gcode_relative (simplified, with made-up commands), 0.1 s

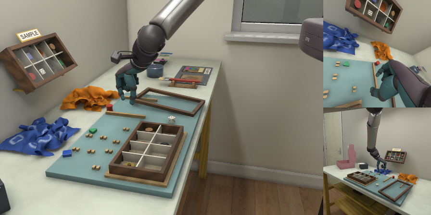R 585 -280 934, -1 0 -100, 55 -84 -1, 20, tips 15 22 124, 15 72 125, 6 43 74, -9 40 65, -22 39 58. Base. Camera 603 631 1309, -13 -90 -41, -99 14 -1

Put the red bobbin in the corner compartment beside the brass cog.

G91 G1 X12.7 Y-23.1 Z-4.4 A0.0 B0.0 C1.5 S19.9
